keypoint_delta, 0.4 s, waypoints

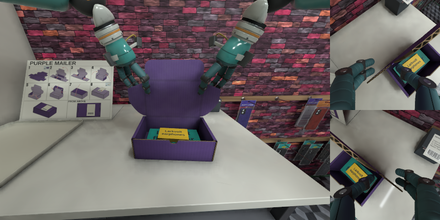R 140 77 360, -30 89 36, 78 1 63, 46, tips 0 -32 145, 12 31 146, -12 31 147. L -82 77 372, 33 88 33, 72 -1 -69, 46, tips 0 32 145, 12 -31 147, -12 -31 146. Base. Camera 250, 0 39 92, 100 0 0

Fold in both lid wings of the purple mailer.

R494497497500499512530515475t500500500i500500500m500500499 L504497497494500514478514473t500500500i500500499m500499500 B500500500
